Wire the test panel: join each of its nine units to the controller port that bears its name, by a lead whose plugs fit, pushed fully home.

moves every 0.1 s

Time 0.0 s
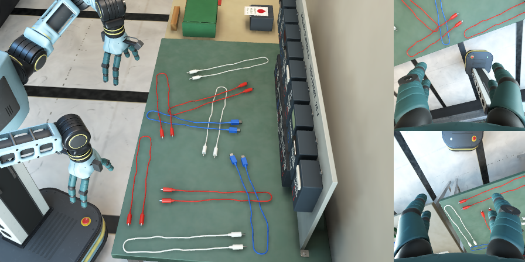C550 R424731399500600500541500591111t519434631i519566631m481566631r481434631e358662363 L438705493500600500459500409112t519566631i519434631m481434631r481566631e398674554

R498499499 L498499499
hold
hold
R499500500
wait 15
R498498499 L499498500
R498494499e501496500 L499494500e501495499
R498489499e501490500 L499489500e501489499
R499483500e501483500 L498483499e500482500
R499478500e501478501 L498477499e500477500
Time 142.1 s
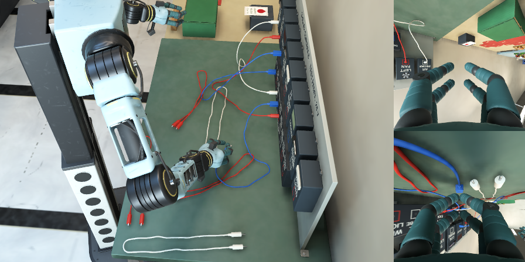C550 R521766454547553570417500556000t519493631i519508631m481508631r481492631e474683364 L482721591578538550445500584018t519517631i519483631m481483631r481517631e368672556

R499519499499499500500t500501499i500498499m500498499r500502499
R500514500t500504498i500493497m500493497r500507497
R500508500m500494497r500506497
R500504500t500504499i500494498r500506498
Rt500506498i500490496m500491496r500509496
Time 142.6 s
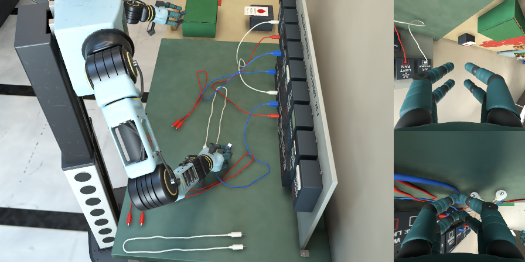C550 R521771455547553570417500555000t519494631i519506631m481506631r481494631e474686367 L482721591578538550445500584018t519517631i519483631m481483631r481517631e368672556

Rt500507498m500490496r500510496
hold
Rt500506497
R500502500t500502498i500495497m500495497r500505497
R500502500501500500500t500494499i500504499m500505499r500496499
R500502499t500489500i500510500m500511500r500490500
Rt500489501i500512501r500489501
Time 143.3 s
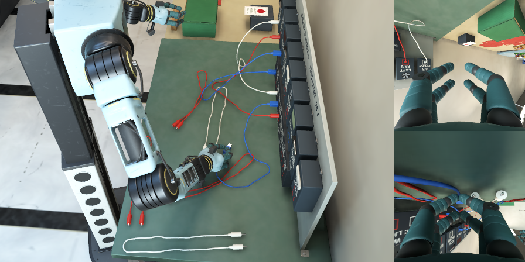C550 R521771455547553571417500555001t519490630i519508630m481509630r481491630e474686367 L481721591578537550445501584018t519517631i519483631m481483631r481517631e368672556

Rt500490501i500513501m500508501
R500501500t500493501i500511501
R501501503t500494501i500510501r500498500
R503501507
R505501508t500498500i500504501m500499499r500501499
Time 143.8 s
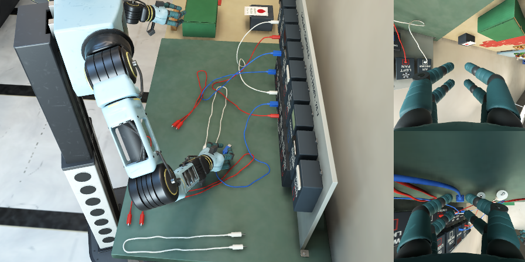C550 R521771455547553571417500555023t518480631i519519630m481517631r481483631e474687368 L481721591578537550445500584018t519517631i519483631m481483631r481517631e368672556

R505501508t500504499i500495499m500494498r500507498
R503501506t500508498i500489498m500490497r500511497
R502501504r500509497
Ri500492498
Rt500502500i500495499m500499500r500501500
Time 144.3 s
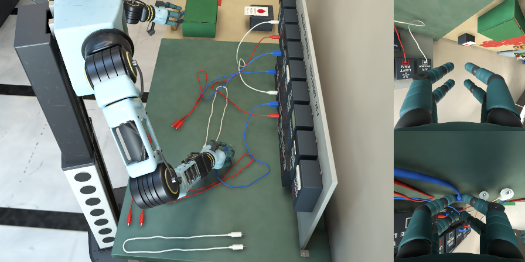C550 R522771458547553571417500555009t518487629i519512629m481508628r481492628e474688369 L481721591578538550445501584018t519517631i519483631m481483631r481517631e368672556

Ri500499500m500503501r500497501
Rt500499501i500501501m500504501r500496501
Ri500503501m500505501r500495501
Rt500497501m500504501r500496501
Ri500504502m500503501r500497501
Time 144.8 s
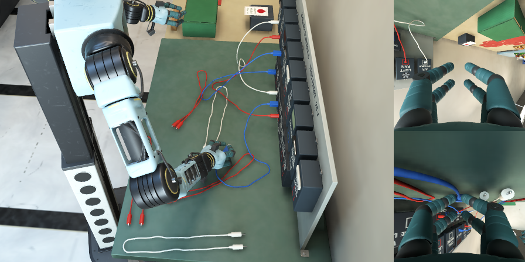C550 R523771458547553571417500555008t518487630i519511629m481512630r481487629e474688369 L481721591578537550445500584018t519517631i519483631m481483631r481517631e368672556

Rm500503501
R500501500i500504502r500498501
hold
hold
Rt501501500i500501501m500495500r500505500
R499501501t501504499i500496499m500490497r500510497
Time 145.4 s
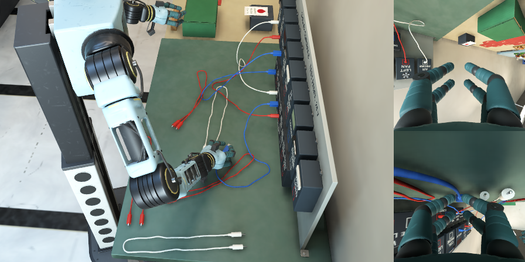C550 R523771458547553571417500555010t518485630i519511629m481514630r481486631e474688369 L481721591578537550445500584018t519517631i519483631m481483631r481517631e368672556

Rt501506498i500493498m500487496r500513496
Rt500506498i500492497
Rt500505498m500493497r500507497
Ri500495498
R499501500
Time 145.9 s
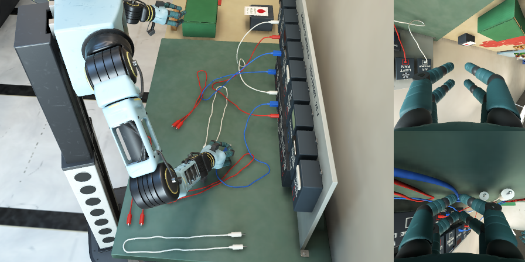C550 R522771458547553571417500555002t518489629i519508628m481506628r481494629e474688369 L482721591578538550445500584018t519517631i519483631m481483631r481517631e368672556

hold
hold
R500493500
R500484500
R501470499500502500500t500503500i500497499m500495499r500505499
R502460497500506500500t500500501i500500501m500499500r500501500
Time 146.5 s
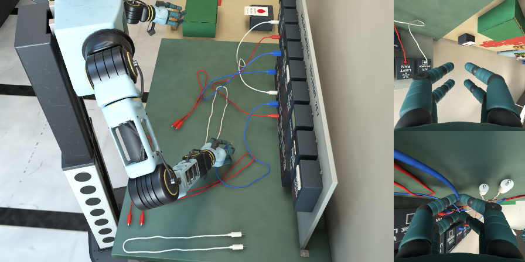C550 R523766458547553570417500556002t518489629i519508628m481506629r481494629e474686367 L482721591578538550445500584018t519517631i519483631m481483631r481517631e368672556

R507451493501515500500i500501501m500500501r500500501
R511448488500524500500t500502500i500498500m500497499r500503499
R514450484500530500500t500503499i500496498m500496498r500505498
R516454483500533500500t500504499i500495498m500494498r500506498
R516458483500533500500t500501501i500500502m500499501r500501501
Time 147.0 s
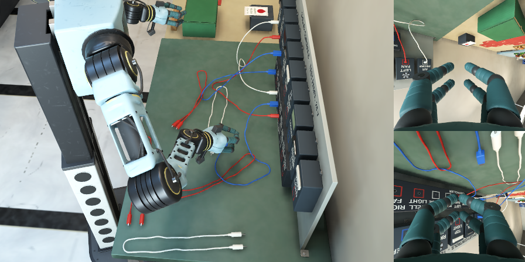C550 R528745452568553551440500580000t518491629i519506628m481507629r481494629e476676361 L482721591578537551445500584018t519517631i519483631m481483631r481517631e368672556

R511471488500524500500t500501502m500499502r500501502e504500502
R505485493500513500500t500501501i500500502m500498501r500502501
Rt500504500i500498501m500497500
R501499499t500501500i500498500m500497499r500503499
Rt500504498i500493497m500492496r500508496
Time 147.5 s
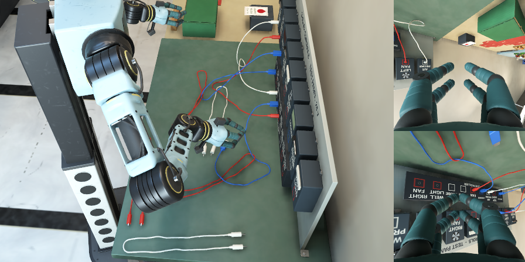C550 R531738449577553535458500591000t518493631i519506631m481507631r481494631e477676361 L482721591578538550445500584018t519517631i519483631m481483631r481517631e368672556

R499500500500500500500t500506497i500491496m500490495r500511495
R498501501499498502500i500491496m500489495r500511495
R496503502497495505500t500503499i500496498m500494498r500506498
R495505503495490510500t500502499m500495498r500505498
R493508505493486513500i500497498
R490511506491482515500
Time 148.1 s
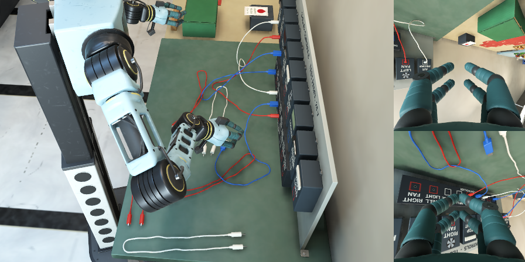C550 R529740450568562539450500586000t518493630i519506630m481506631r481494631e479673360 L482721591578538550445500584018t519517631i519483631m481483631r481517631e368672556

R486513508490478514500m500495498
R483514508494475508500
R481515508501473500500r500505498
R481515505508474493500m500496498
R482513505514477489500
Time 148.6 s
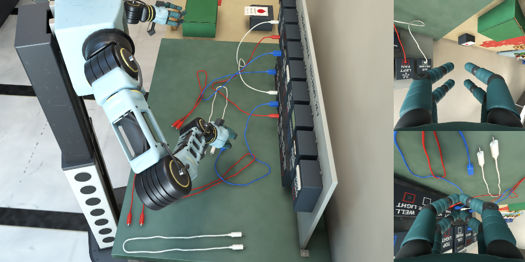C550 R522746454546569556422500563000t518493630i519506630m481506631r481494631e480670359 L482721591578538550445500584018t519517631i519483631m481483631r481517631e368672556

R485515506515480490500
R489518510513484492500r500504498
R495518512508490496500i500497499
R501516512504496498500
R503510510
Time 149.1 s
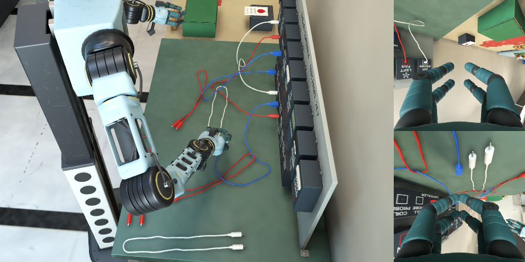C550 R519753459538554575411500545000t518493630i519506630m481507631r481494631e472679361 L481721591578538550445500584018t519517631i519483631m481483631r481517631e368672556

R503506506m500496498
R501502502500500500500
Rr500504498
hold
hold
hold
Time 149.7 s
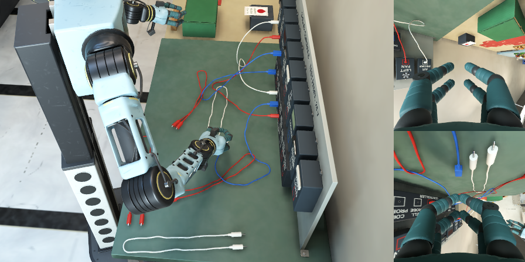C550 R519754460538553576411500545000t518493630i519507630m481507631r481494631e472681362 L482721591578538550445500584018t519517631i519483631m481483631r481517631e368672556

R502506505t500501499
R504512509
R507518513m500497498
R507520514500501500500
R506521513t500502500
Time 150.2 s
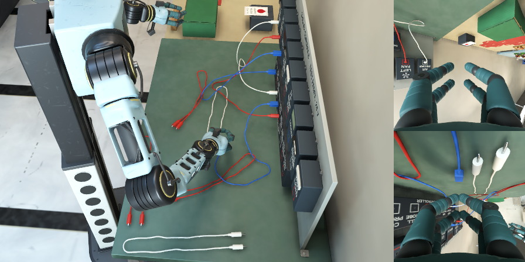C550 R522760465539553576411500545000t518493630i519506630m481507630r481494631e473686367 L482721591578538550445500584018t519517631i519483631m481483631r481517631e368672556

R504520509r500503498
R502517505
R501513501
hold
hold
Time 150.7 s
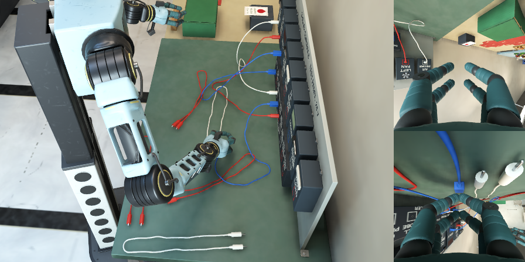C550 R523766467539553575411500546000t518493631i519506630m481507630r481494630e471692372 L482721591578538550445500584018t519517631i519483631m481483631r481517631e368672556

R499501500i500496499
Rt500502499
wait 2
R500501499
R500502499
R499503500
R499504500
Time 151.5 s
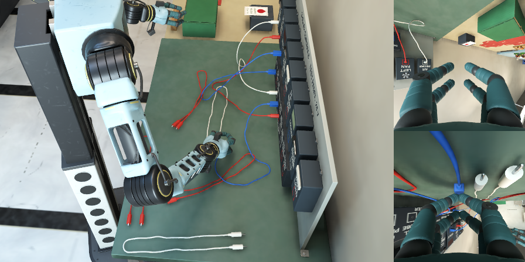C550 R523767467539553575411500546000t518493631i519506631m481507630r481494630e470693372 L482721591578538550445500584018t519517631i519483631m481483631r481517631e368672556

R500500500
Rt500505498i500494497m500493497r500507497
Rt500508497i500490495m500488495r500512495
hold
Rr500512495
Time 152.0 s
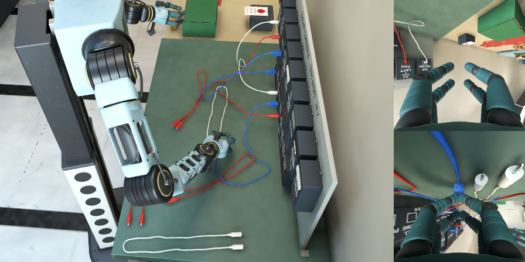C550 R523767467539553575411500546000t518494630i519505630m481506630r481495630e470693372 L482721591578538550445500584018t519517631i519483631m481483631r481517631e368672556

Rm500488495
hold
R502500498t500502499i500497498m500495498r500505498
R506500496t500501499m500496498r500504498
R510500494i500498498
R511500494i500497499m500496498r500504498
R511500494i500497499
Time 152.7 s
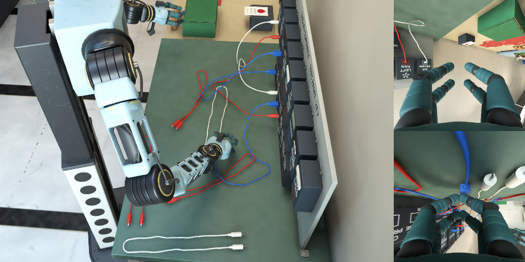C550 R526767465539553575411500546000t518493630i519506630m481507631r481494631e471692372 L482721591578538550445500584018t519517631i519483631m481483631r481517631e368672556

R510500494
R508500495
Rm500496498r500504498
hold
hold
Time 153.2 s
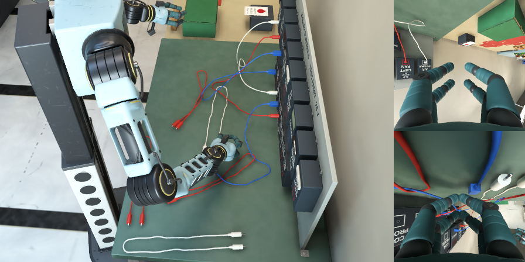C550 R529767463539553575411500546000t518493630i519506630m481507630r481494631e472692372 L482721591578538550445500584018t519517631i519483631m481483631r481517631e368672556

R499494500
R499489500t501500500i500499499m500499499r500501499
R498481497t500495500i500505500m500505500r500494500
R495477494t500492501i500509501m500510501r500489501
R492475490t500492501i500509501m500510501
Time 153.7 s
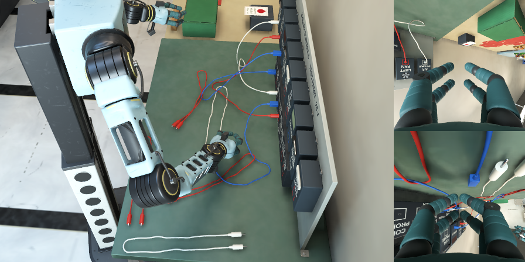C550 R528762463539553575411500546004t518489630i519510630m481510630r481490631e475687369 L482721591578538550445500584018t519517631i519483631m481483631r481517631e368672556

R490477487
R490482487t500498500m500503500r500497500
R492487490i500501500
R495492494r500500499
Rm500499500r500501500
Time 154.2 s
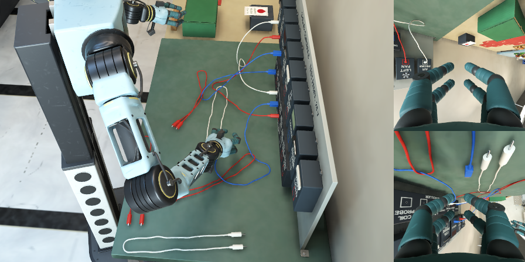C550 R524754458539553575411500546015t518484631i519516631m481517631r481483631e473680362 L482721591578537550445500584018t519517631i519483631m481483631r481517631e368672556

R499498498r500501500
hold
Rm500499500r500501500
hold
hold
R499506506t500496500i500504500m500504500r500496500
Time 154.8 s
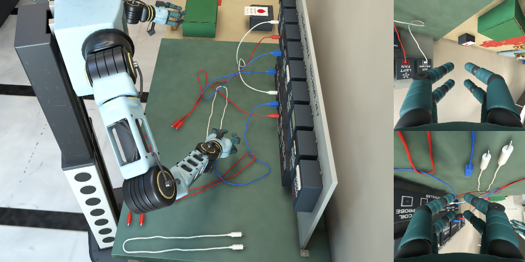C550 R524754457539553575411500546015t518484631i519516631m481516631r481484631e473680362 L482721591578538550445500584018t519517631i519483631m481483631r481517631e368672556

R498512512
R498517519500499500500
R497520522
R497522521
R497523518
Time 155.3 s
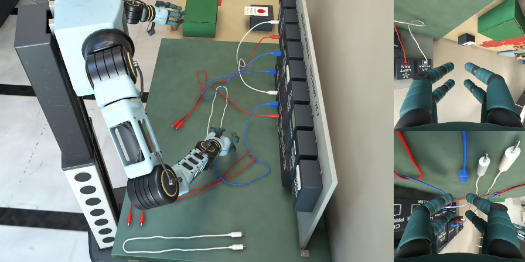C550 R524761465538553576411500545023t518481631i519519631m481519631r481480631e474688368 L482721591578538550445500584018t519517631i519483631m481483631r481517631e368672556

R498521512
R499519507
R500515502
R499512500
R500507500
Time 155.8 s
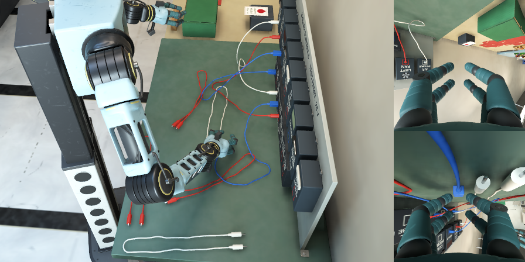C550 R523769468538553576411500545023t518480631i519520631m481520631r481480631e471694374 L482721591578538550445500584018t519517631i519483631m481483631r481517631e368672556

hold
R500501500
hold
hold
hold
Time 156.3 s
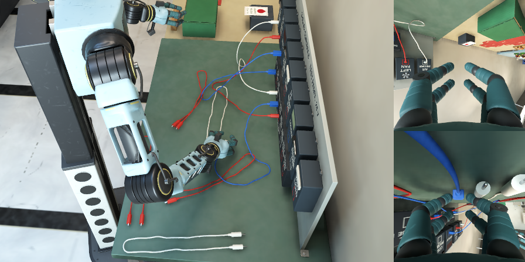C550 R523770469538553576411500545023t518480631i519520631m481520631r481480631e470695375 L482721591578538550445500584018t519517631i519483631m481483631r481517631e368672556

hold
hold
R500499499500499500500t500502500i500497500m500497500r500503500
Rt500505500i500495500m500495500r500505500
Ri500495500m500495500r500505500
R500500499t500505500i500495500m500495500r500505500
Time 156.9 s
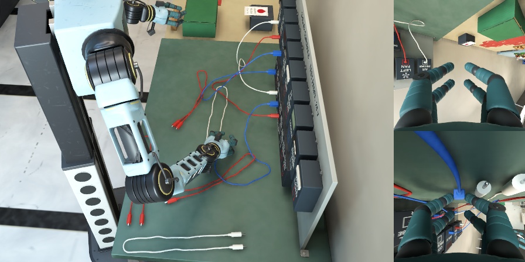C550 R523770468538553576410500544016t518484631i519516631m481516631r481484631e471695375 L482721591578538550445500584018t519517631i519483631m481483631r481517631e368672556

R504500497t500505500i500495500m500495500r500505500
R509500494t500499500i500499500m500495500r500505500
R513499493t500499500i500500499m500495500r500505500
R513499493m500495500r500505500
R509500495m500495500r500505500
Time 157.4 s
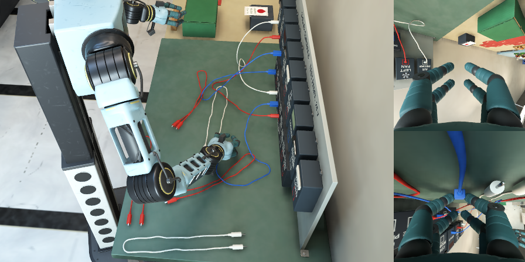C550 R527770466537553576410500544016t518484632i519516631m481509631r481491631e472694375 L482721591578538550445500584018t519517631i519483631m481483631r481517631e368672556

R505500497m500495500r500505500
Rt500504498i500494498m500497498r500504498
Rt500507498i500489497m500493496r500508496
Rt500510496i500486494m500489493r500511493
Rt500507498i500490497m500492496r500508496
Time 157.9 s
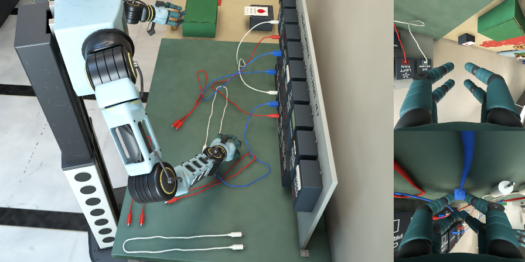C550 R528770466538553576410500544012t518486631i519515631m481506630r481494630e472694375 L482721591578538550445500584018t519517631i519483631m481483631r481517631e368672556

R499500501t500502499i500497499m500498499r500502499
R498500500500500499500t500498500i500502500m500502501r500498501
R497500497t500496500i500504500m500504501r500496501
R495501492t500494500i500506500m500506501r500494501
R494501488t500494500i500506500m500511500r500488500
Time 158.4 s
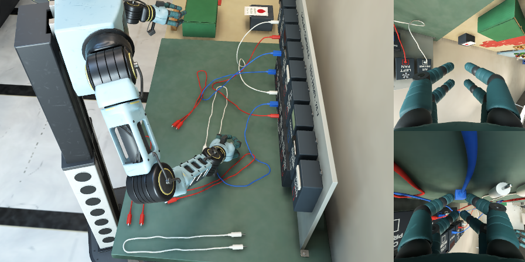C550 R528770465538553576410501544019t518482631i519518631m481509631r481491631e471694374 L482721591578538550445500584018t519517631i519483631m481483631r481517631e368672556

R493502486t500498500i500502500r500490500
R494502487t500501500i500499500m500507500
R495502490
Ri500498500
R498501496
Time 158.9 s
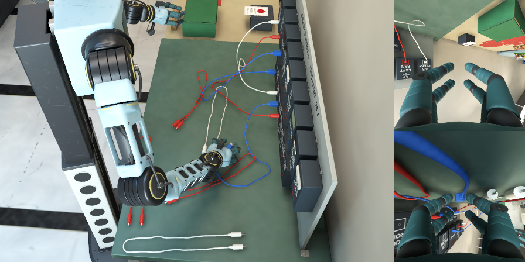C550 R525771461538553576410500544022t518481631i519519631m481519631r481481631e467694372 L481721591578537550445500584018t519517631i519483631m481483631r481517631e368672556

hold
hold
hold
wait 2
R499502500t500504500i500495500m500495500r500505500
R498502500
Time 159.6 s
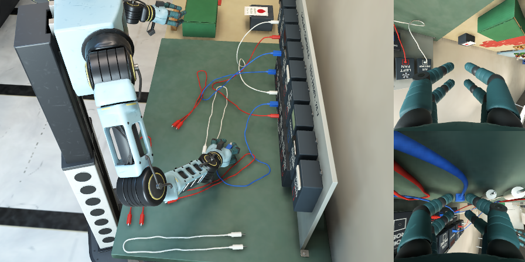C550 R525771460538553576410500544019t518483631i519518631m481517631r481483631e466694372 L481721591578538550445501584018t519517631i519483631m481483631r481517631e368672556

R498502500t500504500m500495500r500505500
Rt500504500i500495500m500495500r500505500
Rt500504500i500495500m500495500r500505500
Rt500504500i500495500m500495500r500505500
Rt500504500i500494500m500495500r500505500
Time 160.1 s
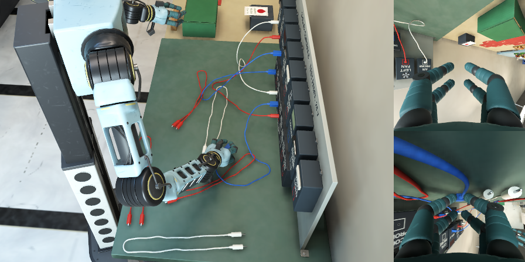C550 R524770460538553576410500544010t518489631i519515632m481510631r481490631e466694372 L481721591578537550445501584018t519517631i519483631m481483631r481517631e368672556

Rt500504500i500494499m500495500r500505500
Rt500505500i500493499m500495500r500505500
Rt500505500i500492499r500504500
Rt500504500
Rt500501499i500494498m500496498r500504498
Rt500504497i500489495m500491495r500509495
Rt500509496i500483493m500484493r500515493
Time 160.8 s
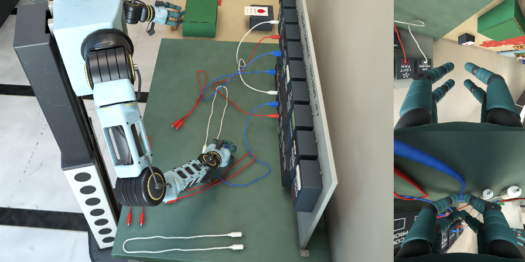C550 R524770460538553576410500544002t518493631i519512632m481506631r481494631e466694372 L481721591578537550445501584018t519517631i519483631m481483631r481517631e368672556

Rm500485493
hold
hold
Ri500484493
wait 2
R501496500500500500500
R501491500
R501483500
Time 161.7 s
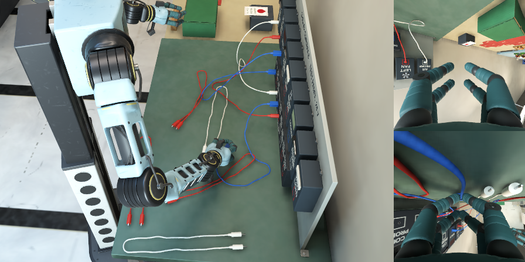C550 R524769460538553576410500544001t518494631i519512632m481505631r481494631e467693371 L482721591578538550445500584018t519517631i519483631m481483631r481517631e368672556

R500479500t500505497i500488495m500490495r500511495
R499479500t500503499i500491497m500493497r500507497
R500483500
R500489499
R500494499r500508497
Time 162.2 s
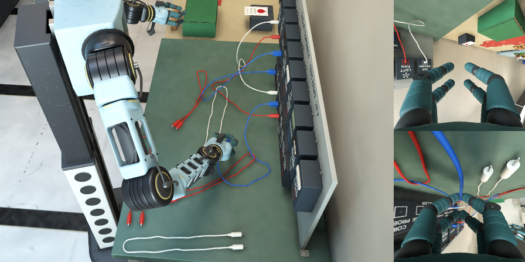C550 R525761460538553576410500544002t518493631i519511632m481506632r481494632e471687367 L482721591578537550445500584018t519517631i519483631m481483631r481517631e368672556

hold
hold
hold
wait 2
R501494498500505500500
R503488495500510500500
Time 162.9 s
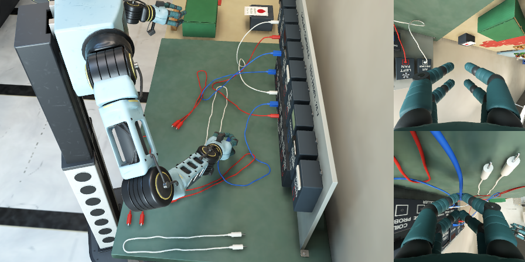C550 R525760460540553575412500547002t518493632i519511632m481506632r481494632e471687366 L482721591578538550445500584018t519517631i519483631m481483631r481517631e368672556

R506480491500516500500
R507474488500521500500
R509467486500526499500
R510463485500530499500t500506497i500490496m500491496r500509496
R512461484500532499500i500489495m500490495r500510495
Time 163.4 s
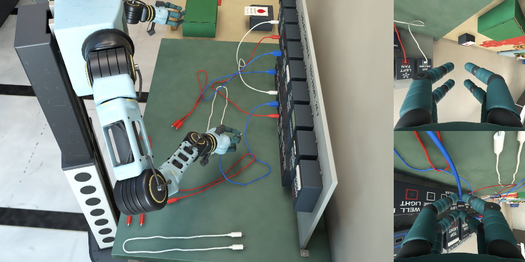C550 R529747454564553556434501575001t518493631i519511632m481506632r481494632e468682361 L482721591578537550445500584018t519517631i519483631m481483631r481517631e368672556

R512461483500533500500t500507497i500488495m500488495r500512495
R512461483500533500500t500508496i500487494m500487494r500513494
R512461483500533500500i500486493m500486493r500514493e499511508
R513461483500533499500t500509496i500485493
R516462483500533499500
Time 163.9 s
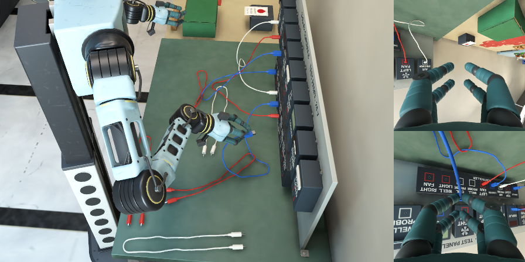C550 R535730446583553519477501597001t518494631i519511631m481506631r481495632e467684363 L482721591578537550445500584018t519517631i519483631m481483631r481517631e368672556

R523465483500531499500
R530470484500528500500
R536482488500519500500
R537494493500511500500
R532501496
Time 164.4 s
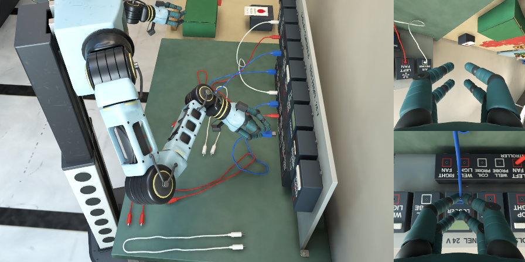C550 R549722439584553493508501600001t518494631i519511631m481506631r481495632e471693373 L482721591578538550445500584018t519517631i519483631m481483631r481517631e368672556

R524503497
R514502498
R506501499t500507497i500487495m500488494r500512494
R502499500t500505498i500491496m500491496r500508496
Rt500504498i500492497m500492497r500507497
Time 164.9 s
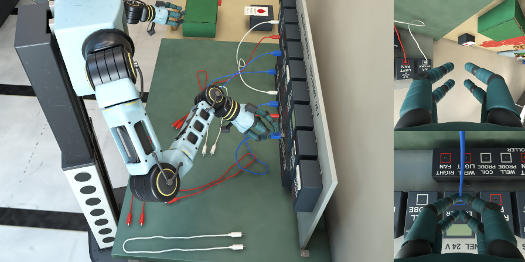C550 R554722439584553492508501600001t518493631i519511632m481506632r481494632e473693375 L482721591578538550445500584018t519517631i519483631m481483631r481517631e368672556

hold
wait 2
R501500498500500499500
R503500497499500498500
R504499497
R504499497498500498500
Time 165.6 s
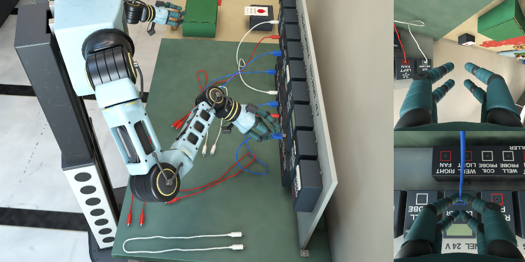C550 R555722438585552492508501600002t518493631i519511632m481506632r481494632e474693375 L482721591578538550445500584018t519517631i519483631m481483631r481517631e368672556

hold
hold
hold
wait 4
R501500500500500501500
R503500500499500502500
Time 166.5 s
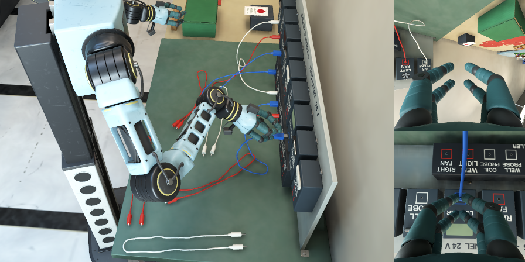C550 R556722438586551491508503600002t518493631i519511632m481506632r481494632e474693375 L482721591578538550445500584018t519517631i519483631m481483631r481517631e368672556

R504500500
R504500500
hold
R501499499
Rr500509496
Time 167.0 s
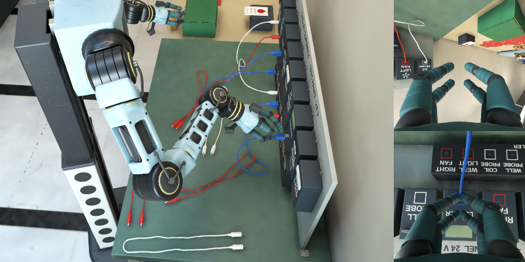C550 R557722438585552491508504600000t519494631i519510631m481506632r481494632e475693376 L482721591578538550445500584018t519517631i519483631m481483631r481517631e368672556

Rt500504499r500508497
hold
R501500499
R504499498502499500500i500494498m500493497r500507497
R508499498503499500500r500508496
